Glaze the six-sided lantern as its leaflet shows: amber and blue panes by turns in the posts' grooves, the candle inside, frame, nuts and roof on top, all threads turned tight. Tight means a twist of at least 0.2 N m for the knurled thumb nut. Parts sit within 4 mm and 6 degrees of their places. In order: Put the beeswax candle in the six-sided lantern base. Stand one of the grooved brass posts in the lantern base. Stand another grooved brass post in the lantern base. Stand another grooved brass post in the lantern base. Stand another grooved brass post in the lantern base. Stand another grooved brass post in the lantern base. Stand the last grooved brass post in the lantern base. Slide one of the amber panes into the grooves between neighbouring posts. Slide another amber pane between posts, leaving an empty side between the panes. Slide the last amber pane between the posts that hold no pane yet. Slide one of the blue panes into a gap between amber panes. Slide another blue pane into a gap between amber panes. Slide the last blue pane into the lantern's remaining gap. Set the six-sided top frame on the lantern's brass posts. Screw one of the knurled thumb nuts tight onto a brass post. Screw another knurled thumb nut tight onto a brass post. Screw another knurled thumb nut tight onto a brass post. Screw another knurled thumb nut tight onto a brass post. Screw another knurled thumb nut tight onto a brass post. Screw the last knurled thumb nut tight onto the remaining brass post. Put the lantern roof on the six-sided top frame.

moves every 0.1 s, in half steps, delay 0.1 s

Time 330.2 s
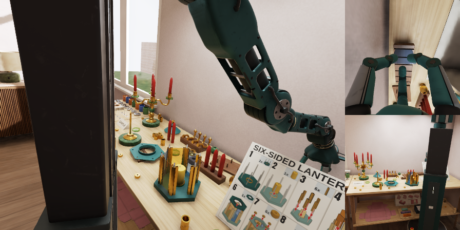C519 R645600391506600500403506477025t500479652i518510653m482510652e567523363

hold
hold
Rt500505500i496497500m504498500
hold
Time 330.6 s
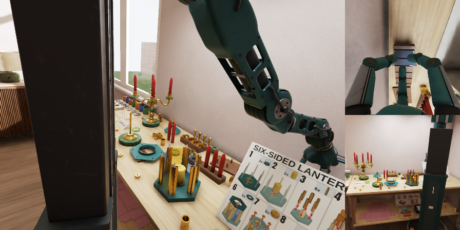C519 R645601391507600500403507478024t500479652i518510653m482510652e566523363

Rt500505500i495497500m504498500
Rt500505500i495497500m504498500
Rt500505500i495497500m504498500
Rt500505500i495497500m504498500
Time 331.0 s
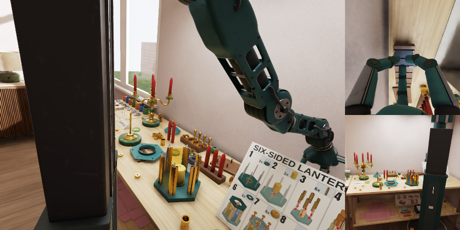C519 R645601391507600500403507478012t500486653i512507653m487508653e566523363

Rt500505500i495497500m505497500
Rt500505500i495497500
Rt500506499i495497499m500500499
Rt500505497i493496496m507496496
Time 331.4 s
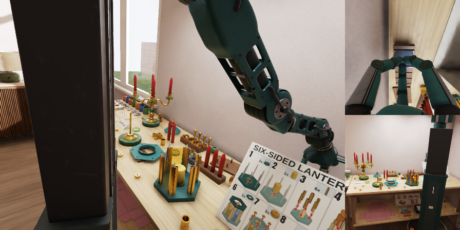C519 R646600391507600500403507478003t500491653i508505654m489506654e566523363

Rt500512492i484491488m518490489
Rt500518487i476486480m526485481
R500494500t500520487i475485479m527484480
R500484500
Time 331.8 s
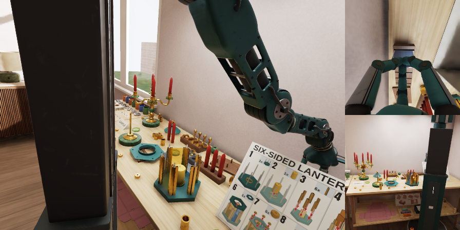C519 R645601391507600500403507478000t500493651i506503652m491505652e566523363

R500476500
R500474500
R500474500
R500474500
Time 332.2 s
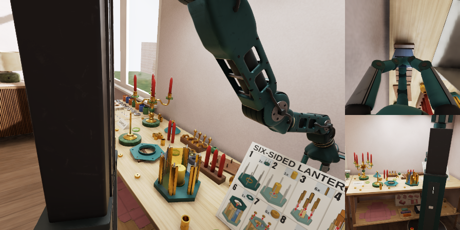C519 R645596391507600500403507478000t500494651i506503652m491505652e564525362

R505468490500502502500
R510460477500504502500
R521450450500510502500
R532446421500516504500
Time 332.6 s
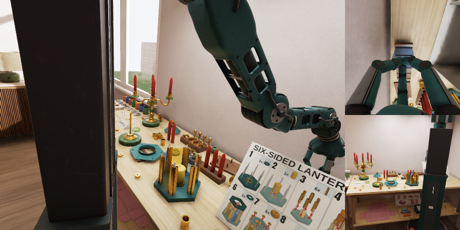C519 R647588388507600500402507480000t500494651i506503652m491505652e565525360

R540446399500520504500
R541450389500522502500
R537454385500522502500
R533456385500522500500
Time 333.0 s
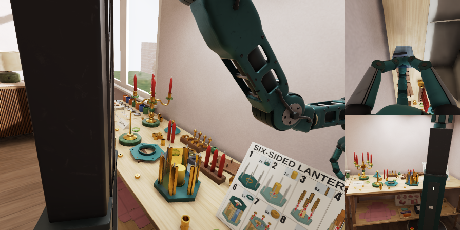C519 R655577366505600499400505495000t500494651i506503652m491505652e571522351

R533456387498522498500
R531456386498522496500
R529454386499520494500
R525452386499520492500
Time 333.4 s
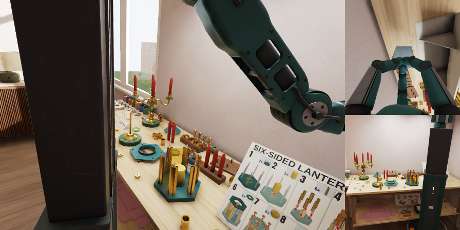C519 R662568341506600498401506511000t500494651i506503652m491505652e576518341

R513454385499522490500
R497458383497524492500
R472470389496524496500
R446482396498522500500
